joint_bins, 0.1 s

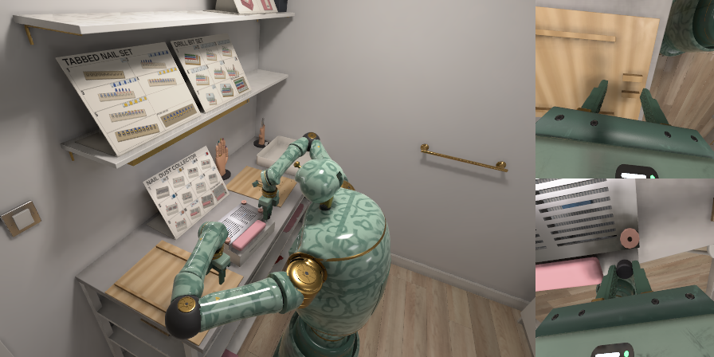R joints 131 46 -117 132 126 -87 108, 395 -181 107, 0 0 -100, -5 -100 0, 27. L joints 116 55 -100 129 127 -104 8, 418 215 107, 1 0 -100, -99 13 -1, 58. Torso joints 219. Base. Camera 12 754 971, 33 -77 -55, -90 -43 7

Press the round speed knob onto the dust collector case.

126 128 127 128 125 129 128 1 128 128 128 128 128 128 128 135 128 128 128 128
